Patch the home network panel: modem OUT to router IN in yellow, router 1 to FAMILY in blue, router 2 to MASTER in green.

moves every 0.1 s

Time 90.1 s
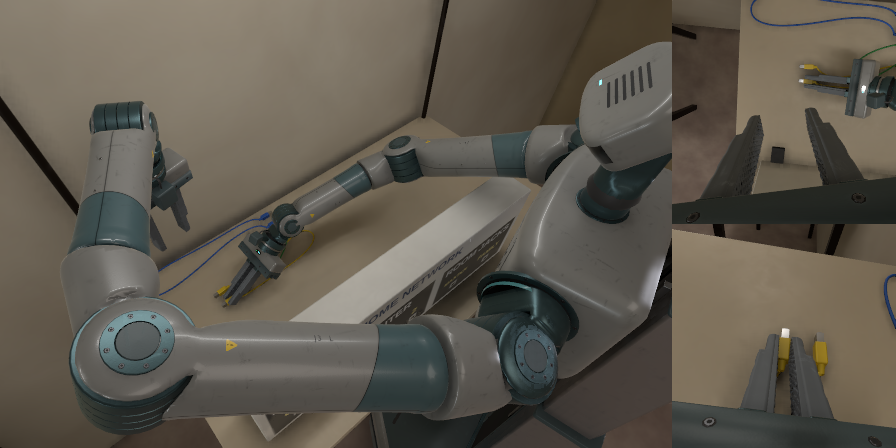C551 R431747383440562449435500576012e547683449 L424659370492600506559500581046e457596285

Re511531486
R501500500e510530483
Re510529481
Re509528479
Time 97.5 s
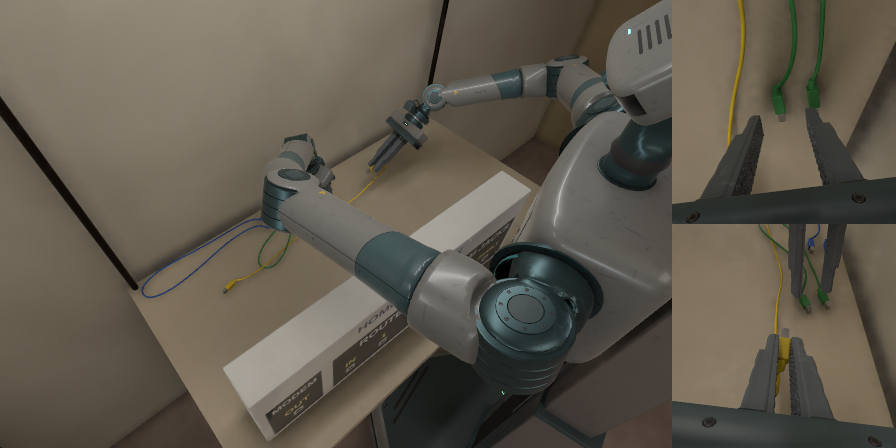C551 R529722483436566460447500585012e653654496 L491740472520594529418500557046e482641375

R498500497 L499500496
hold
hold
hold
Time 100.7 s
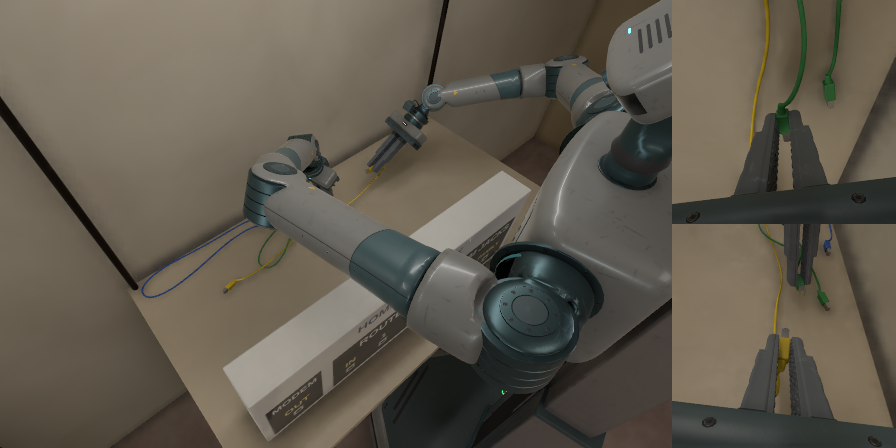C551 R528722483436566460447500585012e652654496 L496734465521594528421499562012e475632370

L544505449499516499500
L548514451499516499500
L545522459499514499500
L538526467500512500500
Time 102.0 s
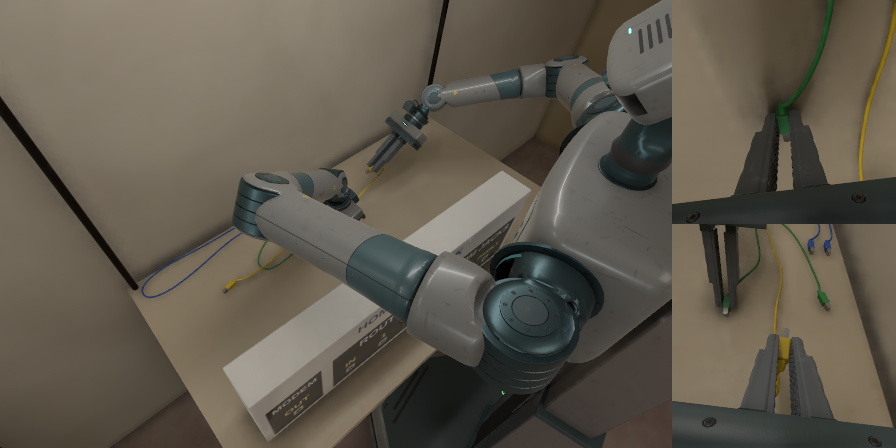C551 R528722482436566460447500585012e652654496 L516747445527594522438500578012e472634366

hold
Le499506498
L501500499e496518490
Le494527484
Le494533481
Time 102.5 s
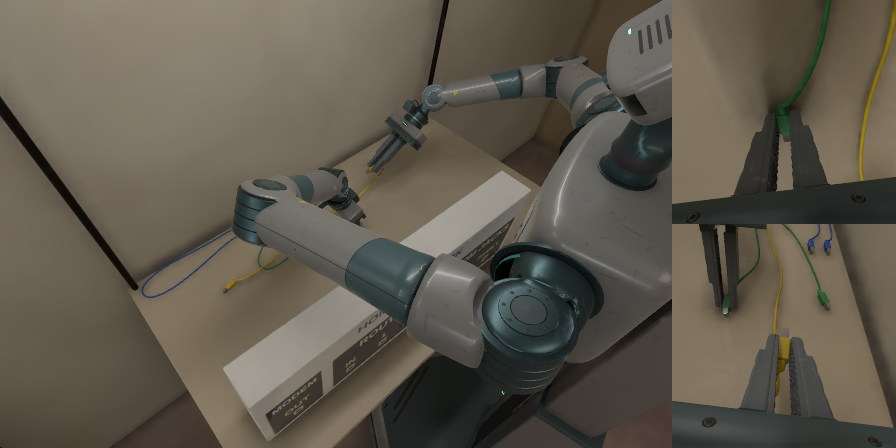C551 R528722483436566460447500585012e652654496 L516747445527594522438500578012e471638364

Le496536480
Le498538480
Le500539480
L499501499e502534484
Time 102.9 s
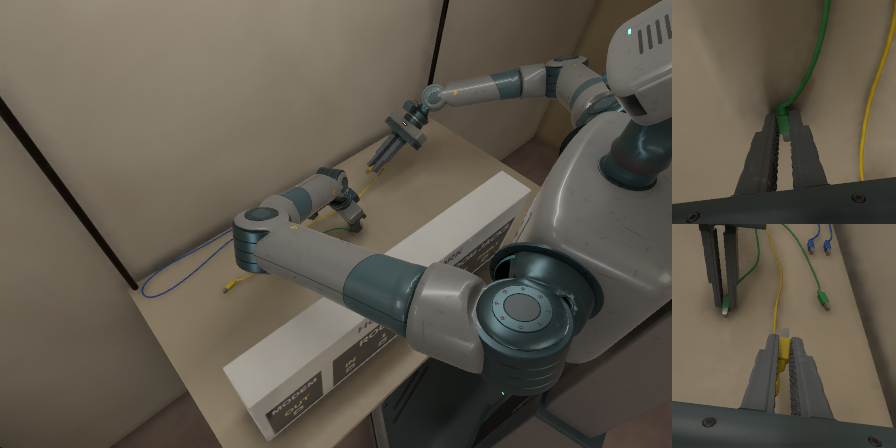C551 R528722482436566460447500585012e652654496 L516747445528594522438500579012e470649358

Le502523490
hold
hold
hold
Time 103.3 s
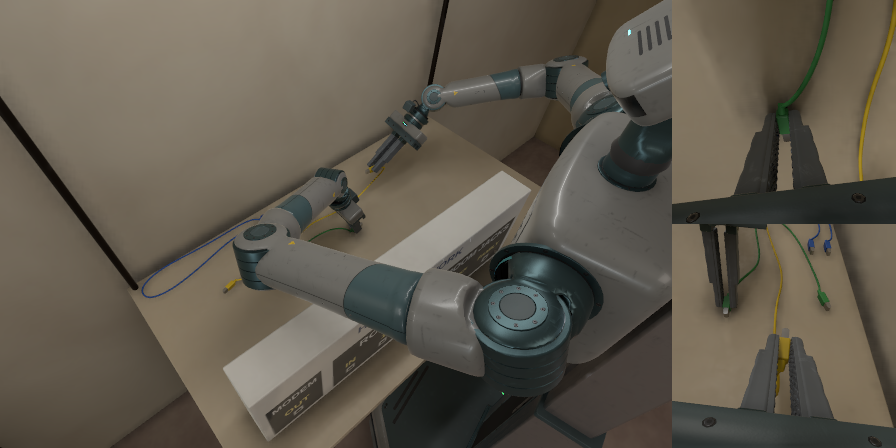C551 R528722482436566460447500585012e652655496 L516747445527594522438500578012e471655355

hold
L500500498500500500516
hold
hold
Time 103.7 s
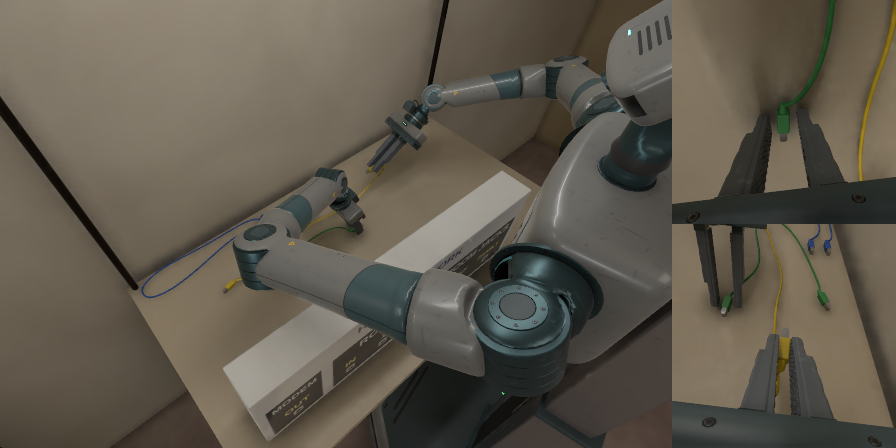C551 R528722482436566460447500585012e652655496 L516747445527594522438500578028e471655355

hold
L501500499
L501491499
L500481499
L495475497499500501500
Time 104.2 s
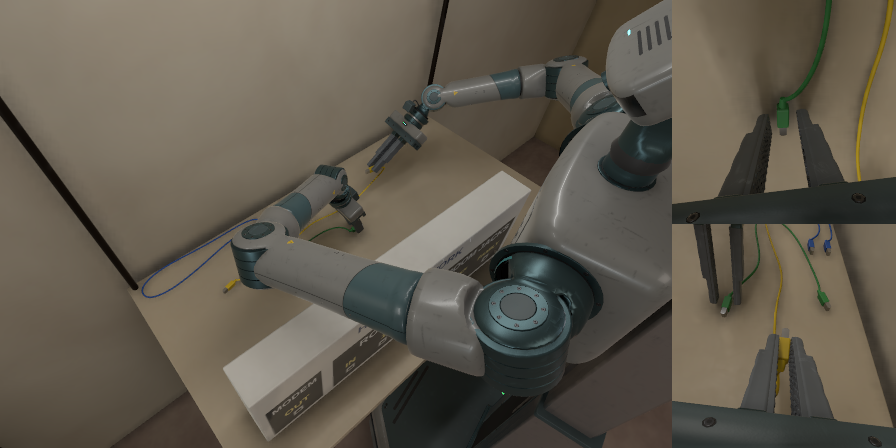C551 R528722483436566460447500585012e652655496 L516744445527594522438500578028e470654355

L490474493498500503500
L481469488495500506500
L475463484493500509500
L473464484493500509500
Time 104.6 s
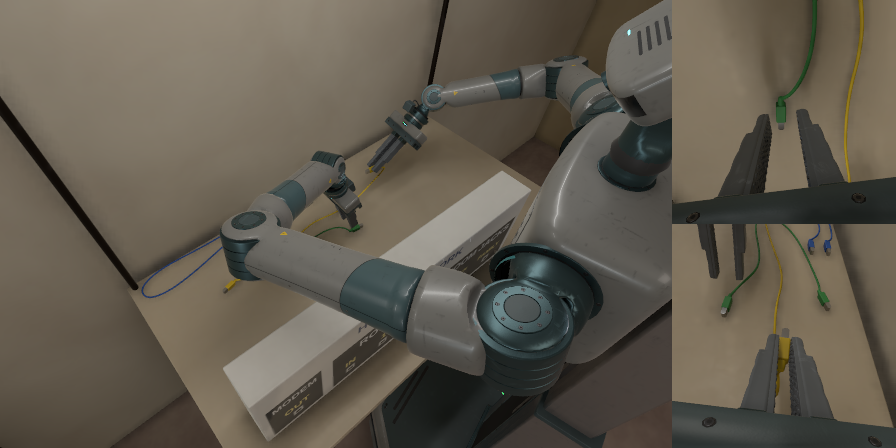C551 R528722482436566460447500585012e652655496 L510734442521596517438500578028e467646354

L477469485493500508500
L485480489
hold
hold
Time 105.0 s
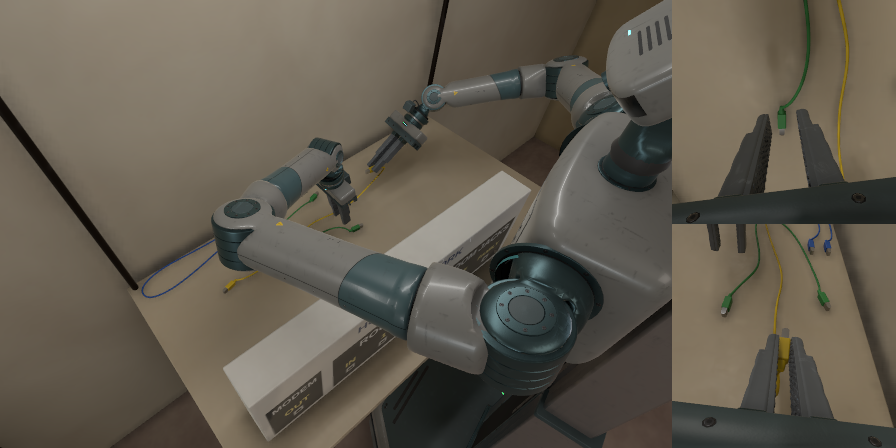C551 R528722482436566460447500585012e652655496 L505728439516598512438500578028e465638354

hold
L500500499
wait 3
L495501496499500502503
L489501493497500504505
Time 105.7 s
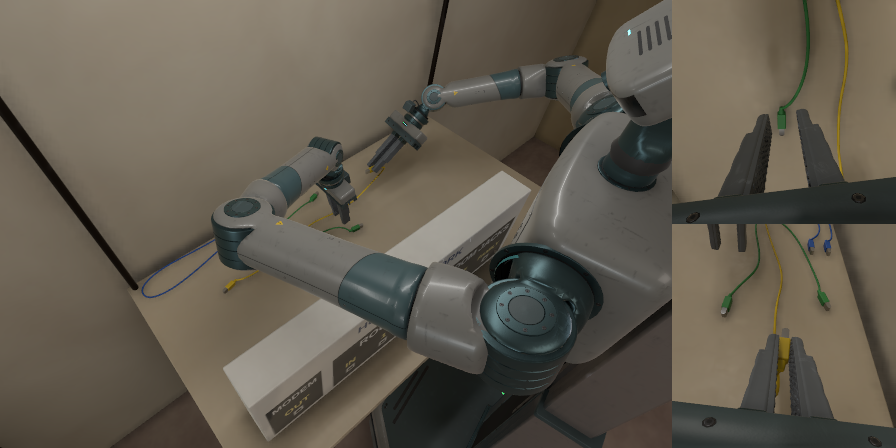C551 R528722482436566460447500585012e652654496 L505727439515598512438500578031e465638354

L478501487495500508500
L469501481492500511503
L458501475489500514500
L449500471486500517503e502477508
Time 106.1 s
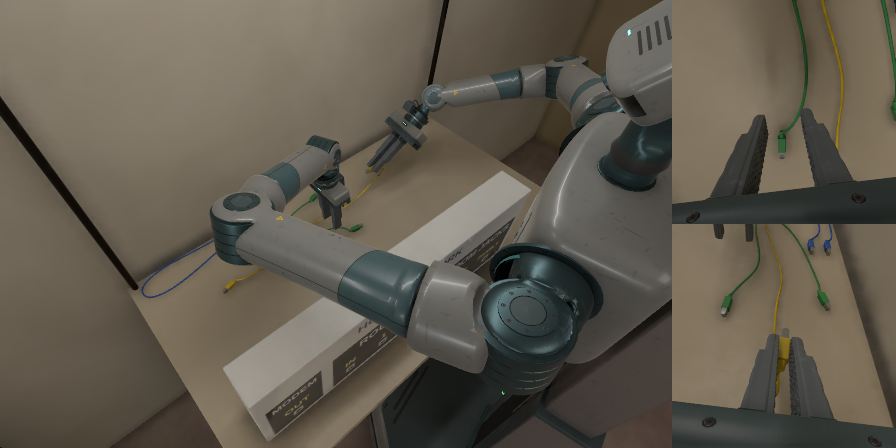C551 R528722482436566460447500585012e652654496 L497728434506600505438500578036e465634355

L444500467485500519500
L441498466484500520500
L441498466484500520500
L441497466484500521505
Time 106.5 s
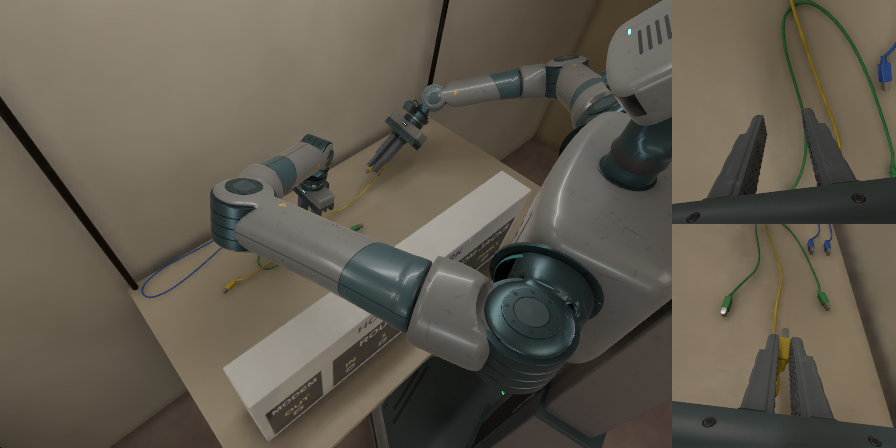C551 R528722483436566460447500585012e652654496 L479728424486598488438500578039e465628357

L440497466484499521500
L440497465484499521500
L440497466484500521500
L442499466484500520500
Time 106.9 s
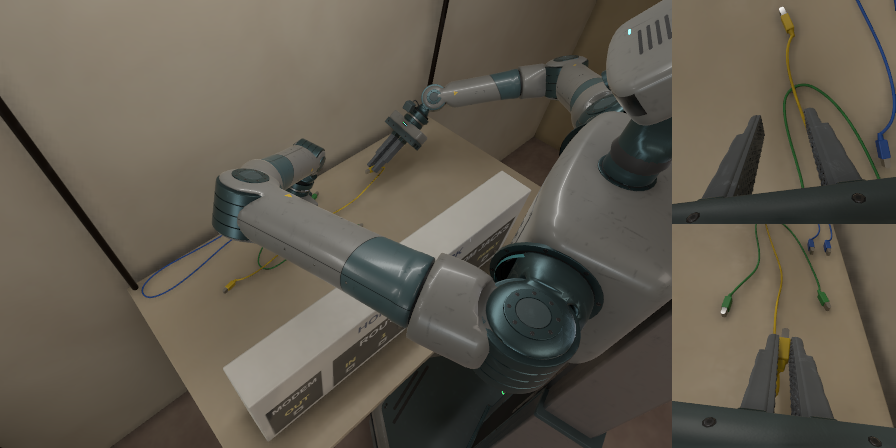C551 R528722482436566460447500585012e652654496 L460727414466590472437500578044e467626360

L443504467484500520500
L444511468484500520503e510525510
L446521469485500519500e511537508
L449529471486500519500e514550507
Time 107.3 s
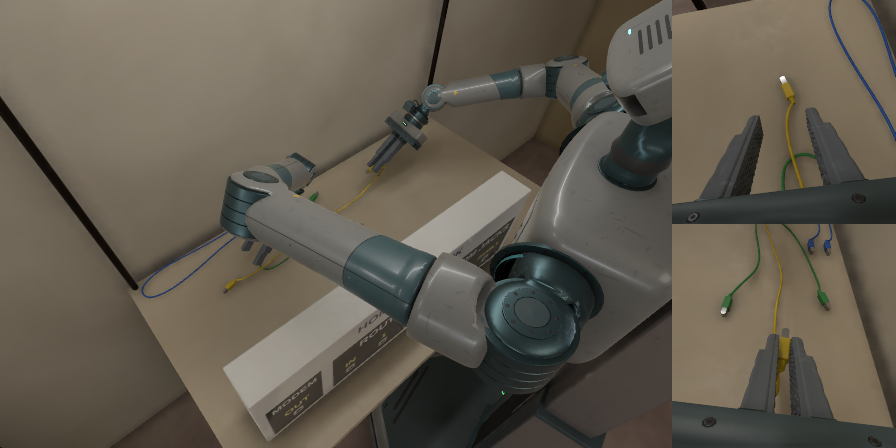C551 R528722483436566460447500585012e652654496 L443729404449575458437501578047e469631362

L455533473487500517500e517553507
L461533476489501515500e517553504
L471528482492501511500e516545503
L479521486494501508500e513536501
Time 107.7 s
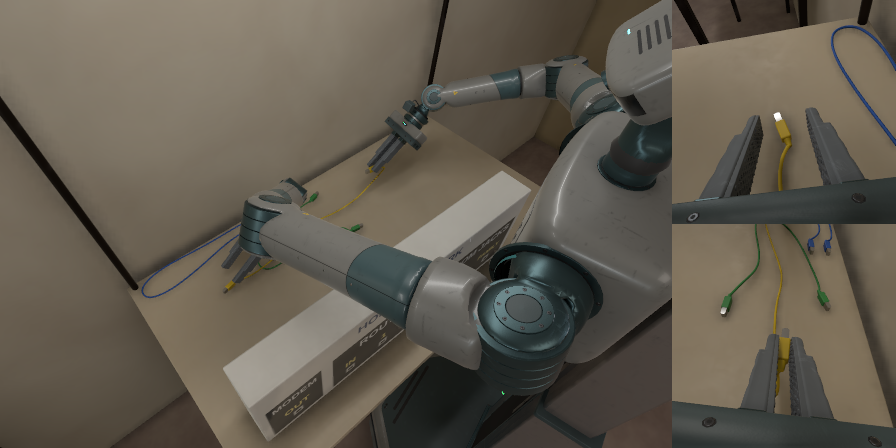C551 R528722483436566460447500585012e652654496 L430739397438560449437501577047e474647364

L488513491
hold
hold
L500502499500500501500
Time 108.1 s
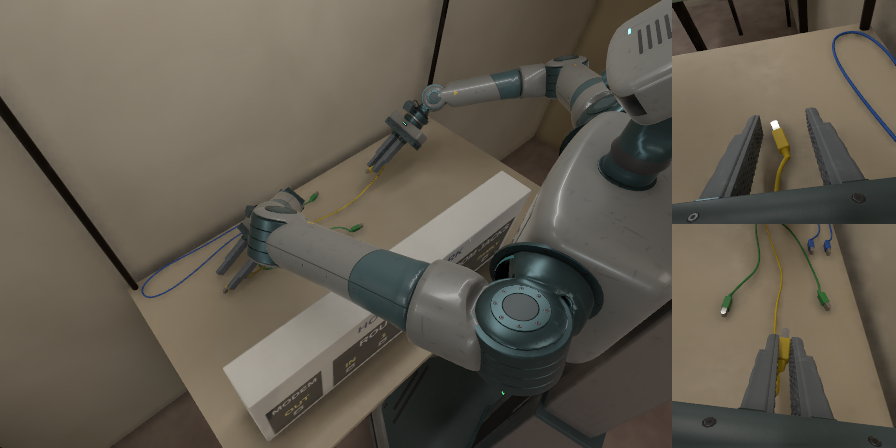C551 R528722482436566460447500585012e652654496 L427742395436555447437501578047e476652363

hold
hold
hold
L501501498500500500484
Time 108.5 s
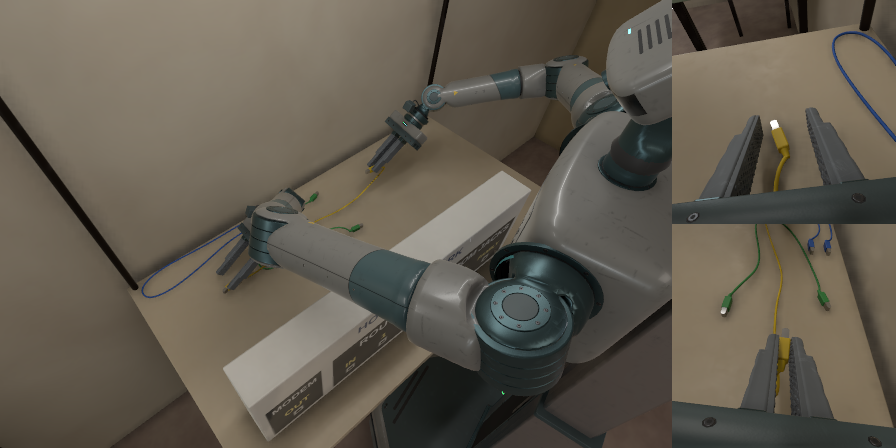C551 R528722483436566460447500585012e652654496 L427742395435555447437500577047e476653364

L502502498500501500500
L504503498
L505504498500502500500
L506505498500502500500
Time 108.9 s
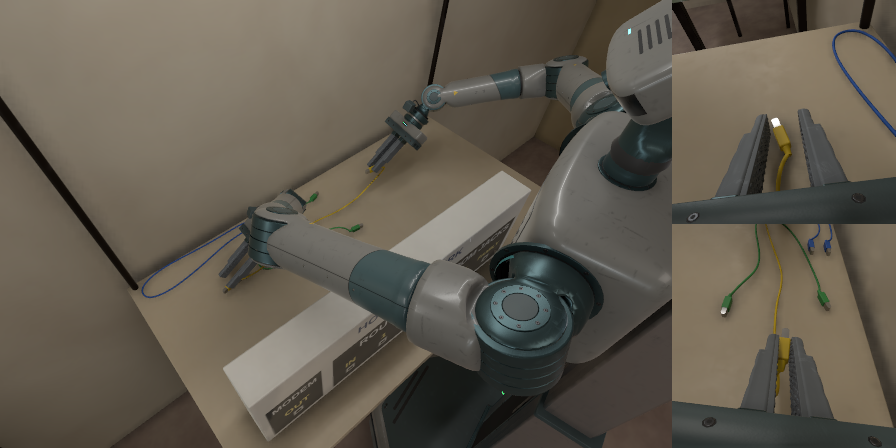C551 R528722482436566460447500585012e652654496 L427743395435555448438500578031e476653364

L505506498
L504507499
L502508499
L501508499
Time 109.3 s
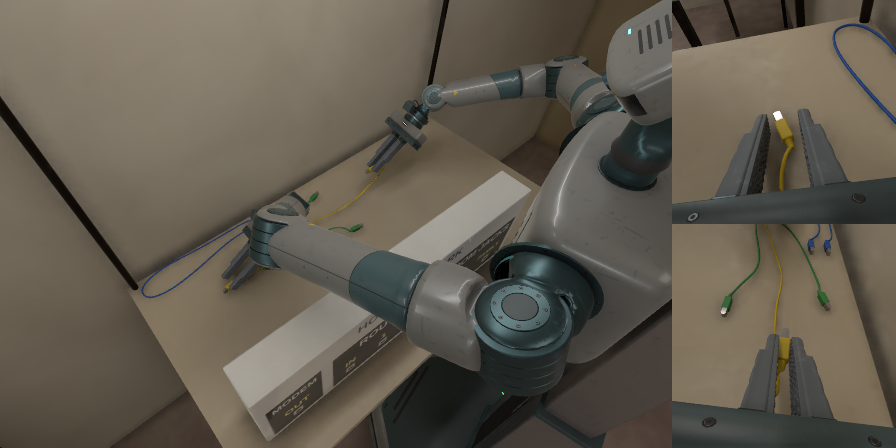C551 R528722482436566460447500585012e652654496 L429744395434555448439501579031e476654364

L500508499
L500508499
L500508499
L500507498
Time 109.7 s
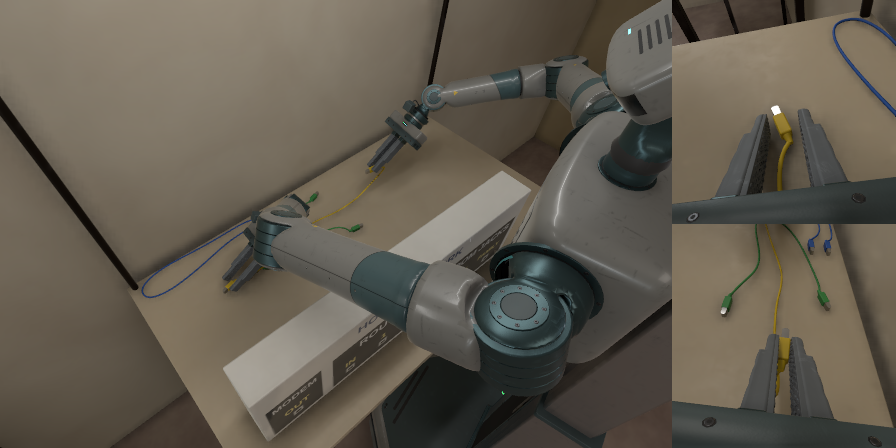C551 R528722482436566460447500585012e652654496 L429747395434555448439500579031e478656364

L500500499
L501500498
hold
hold
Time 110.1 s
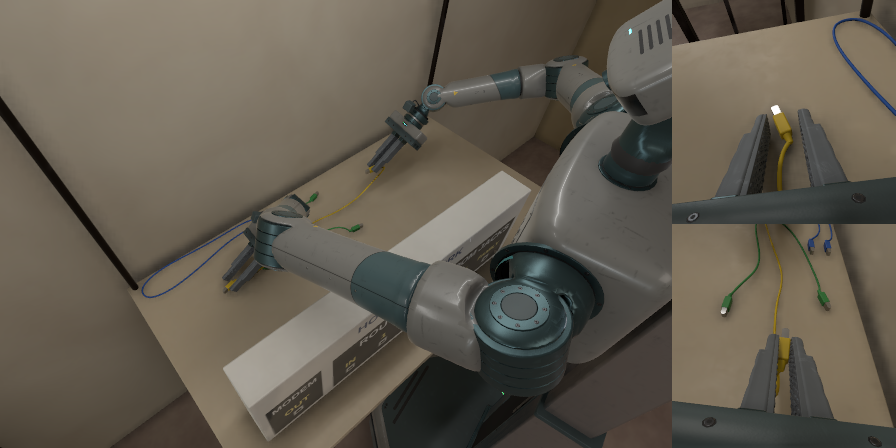C551 R528722482436566460447500585012e652654496 L429747395434555448439500579031e478656364

hold
hold
L500500499500500500469
hold
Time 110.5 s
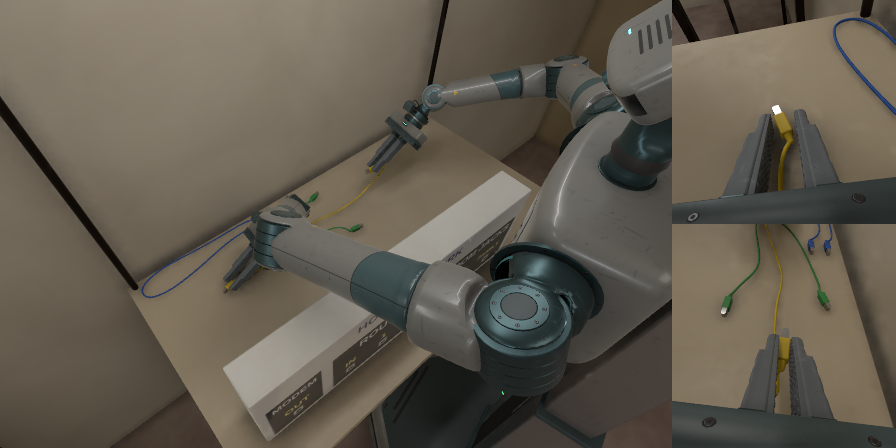C551 R528722482436566460447500585012e652654496 L429747395434555448439500579013e478656364

L500501499
hold
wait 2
L500501498501500500500
hold
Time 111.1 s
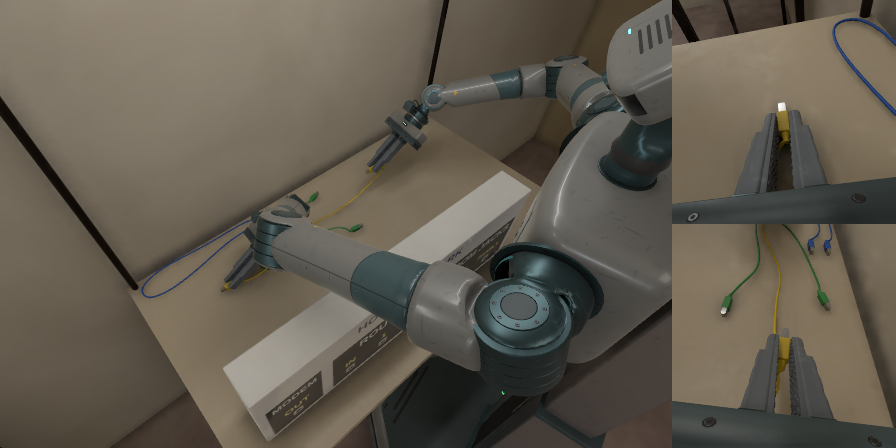C551 R528722483436566460447500585012e652654496 L429747395434555449439500579012e478656364

R497497498500501500500 L500497498
R493492497499502500500 L500491497
R485482494498504499500 L500480497
R477472492496507499500 L499469496500501500500
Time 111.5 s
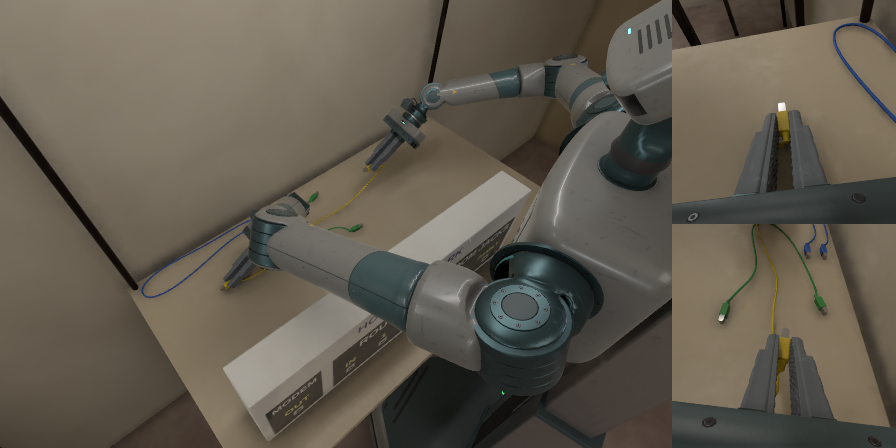C551 R525719482435565461450501586012e652654496 L429743395434555449439500579012e476654363

R468462489495509498500 L497456496501503499500
R463455487494511498500 L493445496501505497500
R461451486494512498500 L490437497502508495500
R462450486494512498500 L486432498502511493500
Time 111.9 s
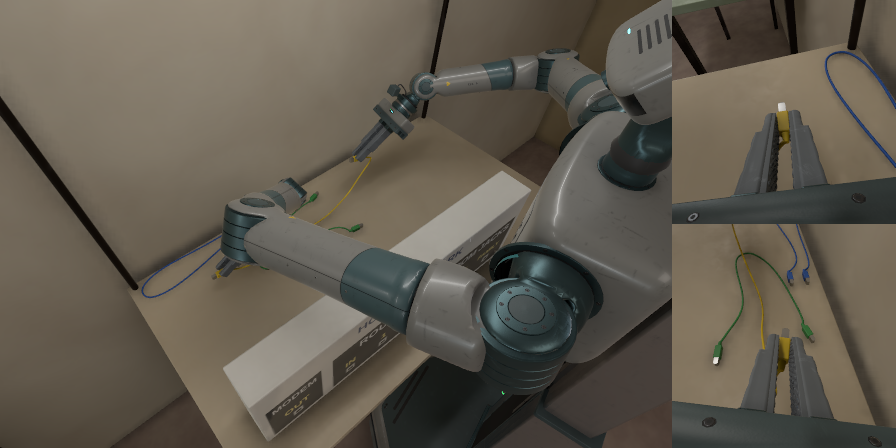C551 R514706478432565465460508591012e645651499 L426727394433558454444500583012e467640357

R464451486494512498500 L483430500503514492500
R465451486494512498500 L482429501503515491500e474433462
R465452486494512497500 L481429502503516490500e479433459
R465452486494512497500 L481428502503517490500
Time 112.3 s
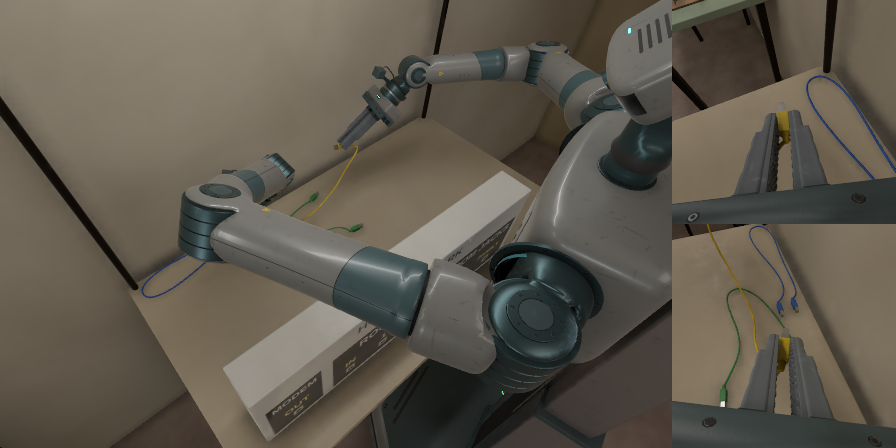C551 R503691474430564469472515595012e637647501 L421704395432566468459502591012e459620345

R465452486494512497500 L481429502503517489500
R465452486494512498500 L481428501503517490500
R465451486494513498500e459482504 L481429501504517489500
R465451486494513498500 L481431501504518489500
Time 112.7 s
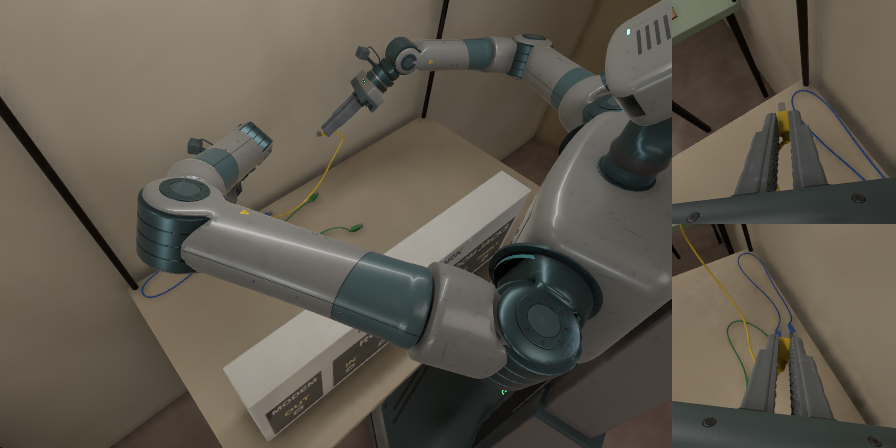C551 R492676471428565474485522596012e626643502 L415682396436575482476503597012e455602330

R463449486494513498500 L481434502504519489500e498459454
R461448486493513497500 L480437503505520488500
R460446487493514497500 L479439503505521488500
R459445488493514497500 L478441503505522487500
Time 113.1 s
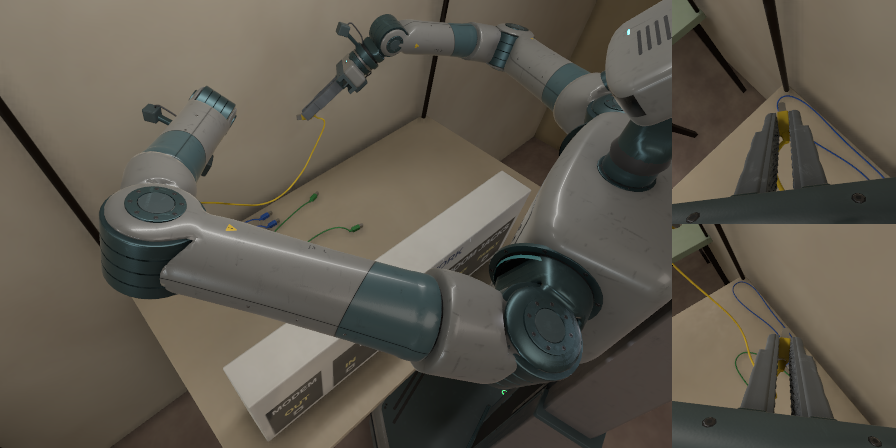C551 R480660467427565479500530595012e611637502 L408663397444583499498500600012e454591316

R458444487493514497500 L478443502505523487500
R458444488493514497500 L478443502505523487500
R460447488494513498500 L480446502505521488500
R465452489494512498500 L482451502505519489500
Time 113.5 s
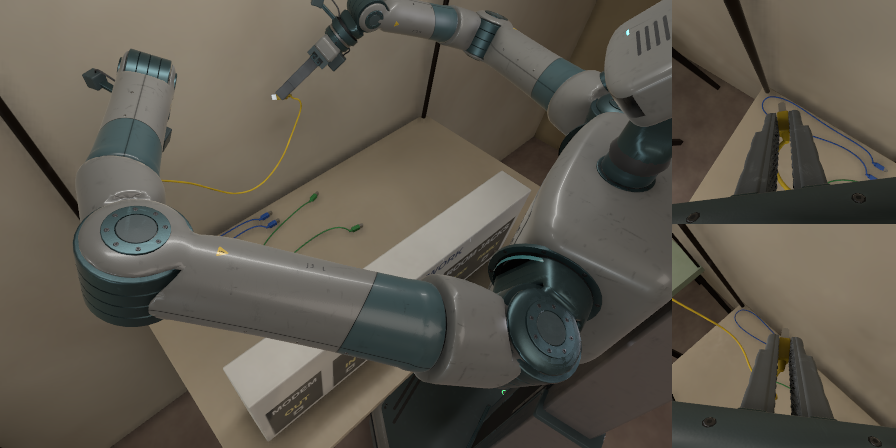C551 R467643463427567485514536592012e594628499 L401645398458590514521494598012e454587306

R472462491496510499500 L486461502504516492500
R480472494497508499500 L491471502503512494500
R488483496 L496482501502508497500
R495491498 L499490500
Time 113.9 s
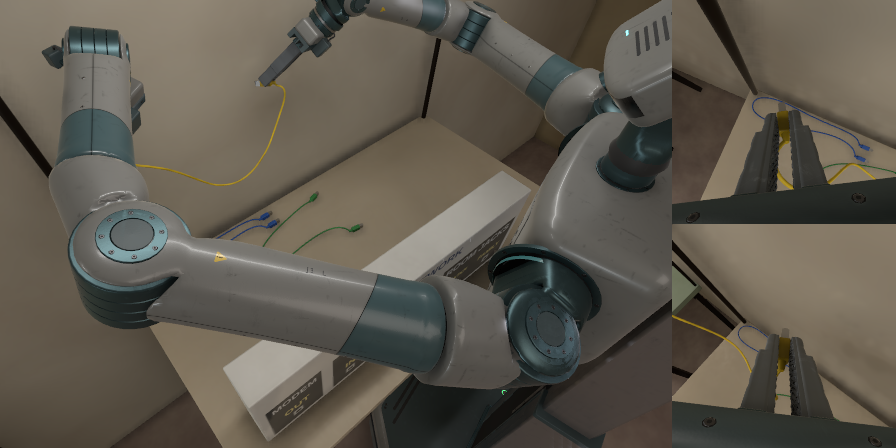C551 R460634461427567489522539589012e584621496 L398637398466592522532489594012e455586305

R499496499499501500500
hold
hold
hold
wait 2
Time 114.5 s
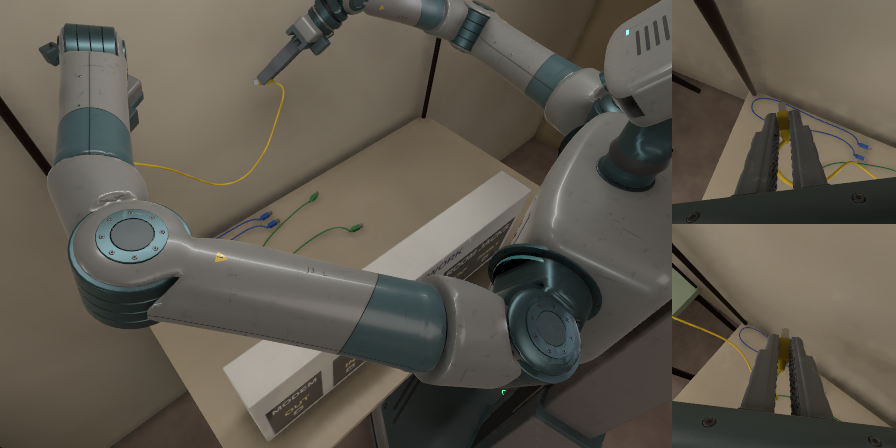C551 R460633461427567489523540589012e583621496 L398636398467592523533489594012e455585305

L502501500
R502501500 L502501501
R503501501
hold
L502500500
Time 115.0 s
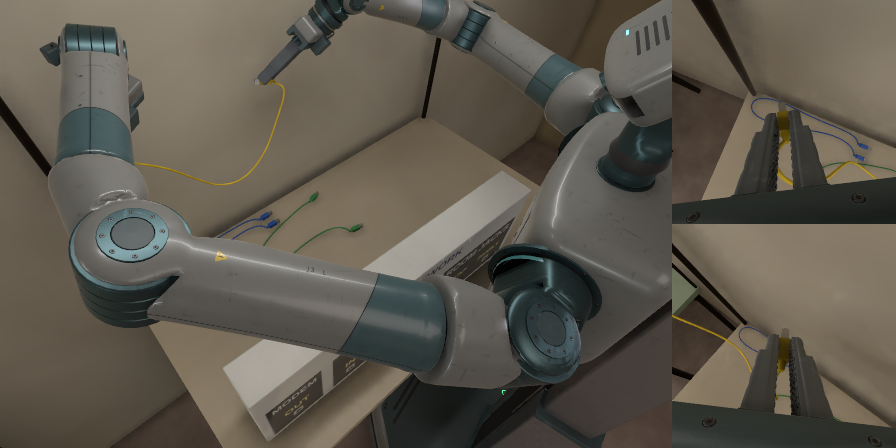C551 R460633462427567489523540589012e584621496 L398636399467592523533489594012e455586305

hold
hold
hold
B496502499
B491506498
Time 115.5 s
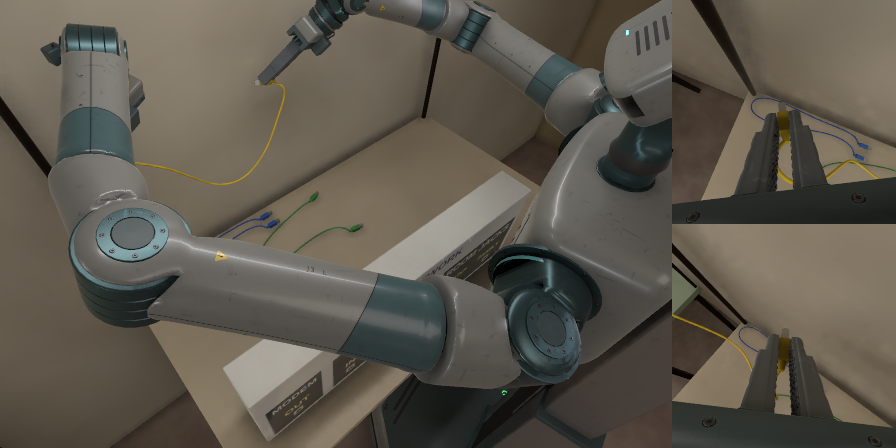C551 R460634462427567489523540589012e584621495 L398636399467592523533489594012e455585305

B485510497
B479514496
B473517495
B468521493
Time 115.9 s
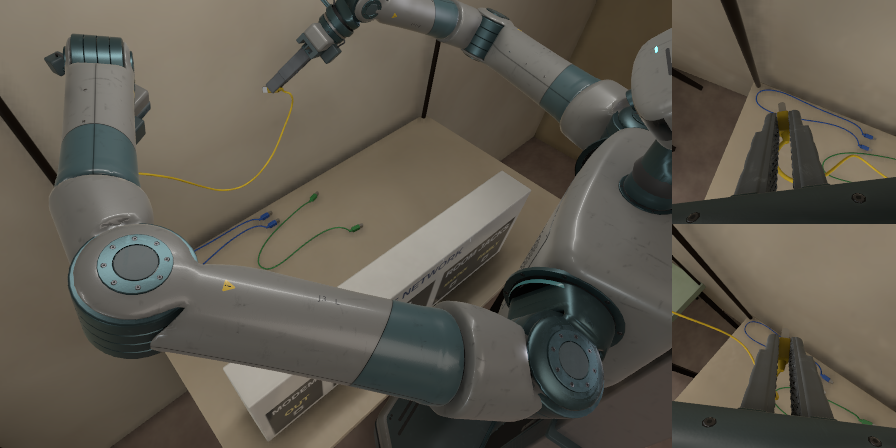C551 R466633452427567490524540589012e590621486 L403636390467592523535489593012e458585297

B464524492
R500501499 B459527491
B455530491
B451533490
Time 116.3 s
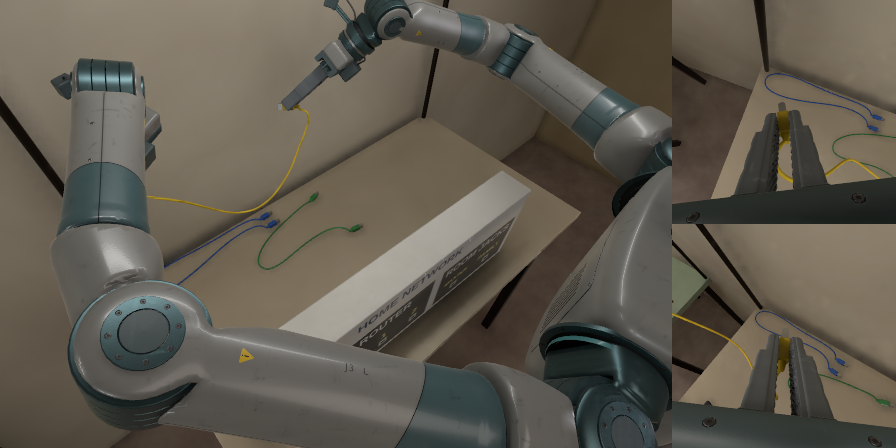C551 R475634438426567491526540588012e600621467 L411636378468592524537489592012e464585282

B448535489
B445536488
B442538488
B440540487
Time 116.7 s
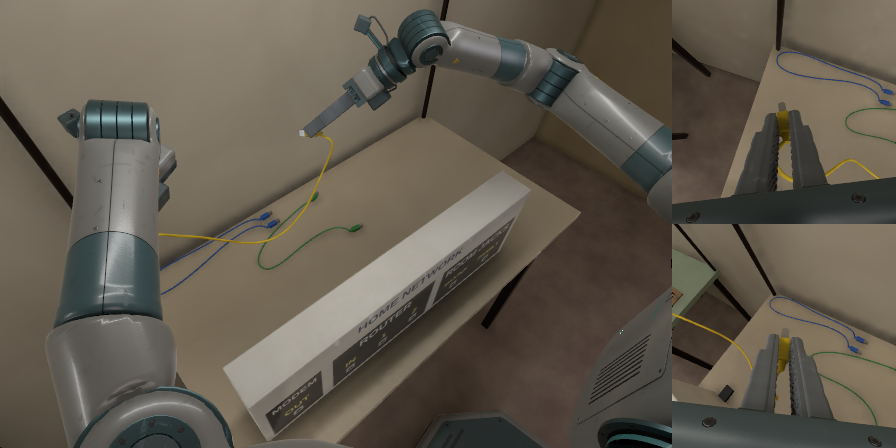C551 R488633416426567494529540587012e614621441 L421636358469592525540489591012e471585260

B439541487
B439541487
B438541487
B438541487
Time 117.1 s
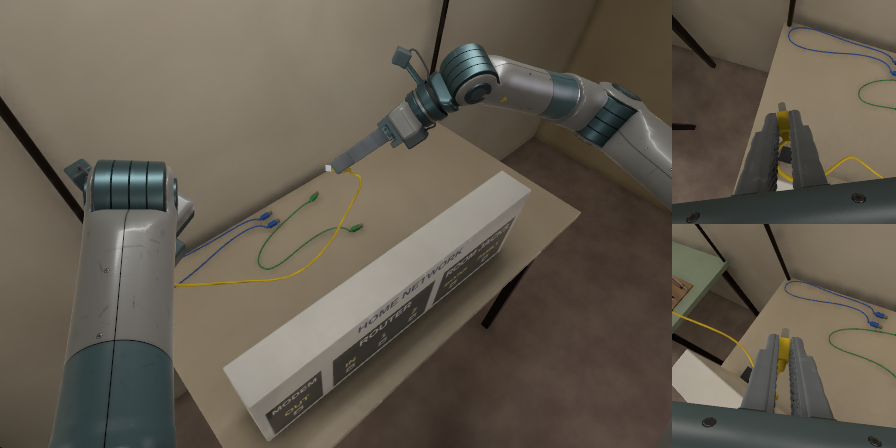C551 R503633388426567497533540586012e628621411 L434636332470592526544489589012e479585236

B439540487
B441539487
B442538488
B445537488
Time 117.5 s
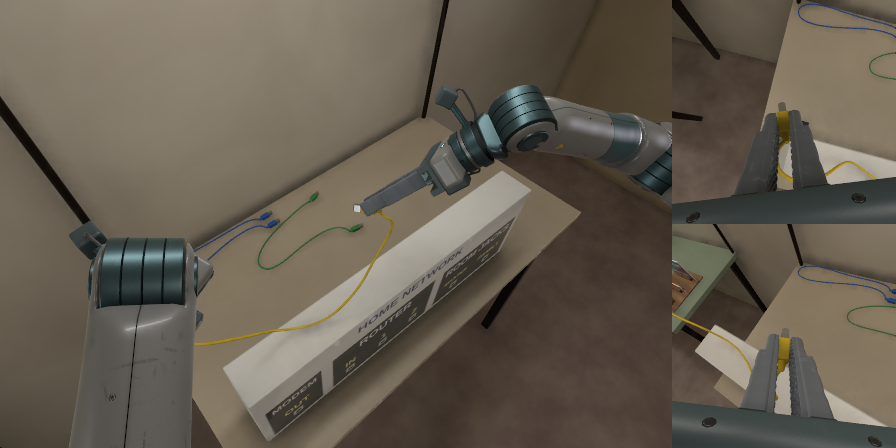C551 R515633363426567500536540584012e642621381 L444636310471592528547489587012e486585212

B448535489
B451533490
B455530491
B459527491
